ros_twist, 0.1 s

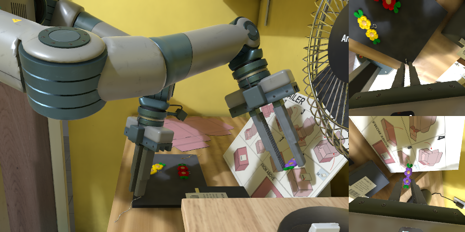R 823 -145 184, 47 -26 -84, 78 -33 53, 28. L 502 -87 40, -13 -16 -98, 79 -62 -1, 14. Base. Camera 677 -667 416, -15 94 -30, 98 17 5

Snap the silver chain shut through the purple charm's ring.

right_twist: {linear: {x: 0.000, y: 0.000, z: 0.000}, angular: {x: 0.00, y: 0.00, z: 0.00}}
right_gripper: {position: 0.027}
left_twist: {linear: {x: -0.003, y: -0.003, z: -0.059}, angular: {x: 0.00, y: 0.01, z: -0.17}}
left_gripper: {position: 0.014}
cmd_vel: {linear: {x: 0.000, y: 0.000}, angular: {z: 0.00}}
